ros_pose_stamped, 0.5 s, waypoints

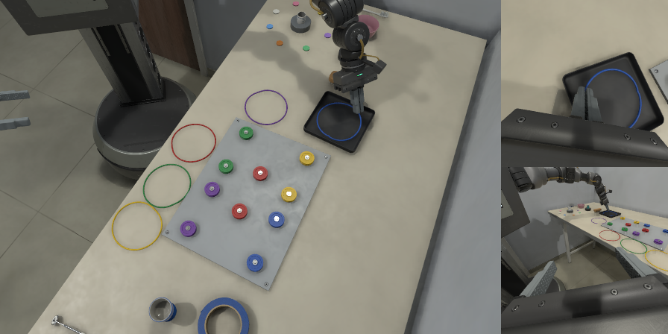R 483 -90 157, -21 93 -29, 93 28 23, 110. L 536 793 24, 51 16 -84, 30 -96 0, 2. Camera 1096 424 843, -46 4 -89, 15 99 -3
right_pose: {position: {x: 0.4826, y: -0.0897, z: 0.1566}, orientation: {x: -0.423, y: -0.683, z: -0.424, w: 0.417}}
right_gripper: {position: 0.1100}
left_pose: {position: {x: 0.5359, y: 0.7934, z: 0.0239}, orientation: {x: -0.949, y: -0.144, z: -0.277, w: 0.040}}
left_gripper: {position: 0.0023}

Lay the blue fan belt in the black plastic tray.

right_pose: {position: {x: 0.4826, y: -0.0902, z: 0.1566}, orientation: {x: -0.423, y: -0.683, z: -0.424, w: 0.418}}
left_pose: {position: {x: 0.5353, y: 0.7939, z: 0.0176}, orientation: {x: -0.949, y: -0.145, z: -0.278, w: 0.041}}
left_gripper: {position: 0.0153}
